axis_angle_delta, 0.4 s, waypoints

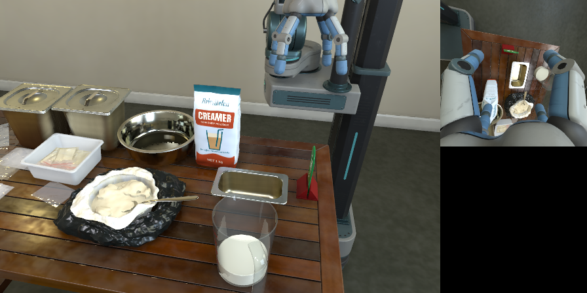R 69 497 331, -4 23 -97, 60 78 16, 155, tips 0 -87 157, 87 0 158, 0 87 158, -87 0 158. Camera 109 1252 612, 16 -81 -57, -98 -19 0

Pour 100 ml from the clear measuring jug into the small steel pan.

position: 2.3 5.3 -1.5; rotation: 0.24 0.31 -0.92 17.7; gripper: 15.4; thumb: 0.0 0.0 0.0; index: 0.0 0.0 0.0; middle: 0.0 0.0 0.0; ring: 0.0 0.0 0.0
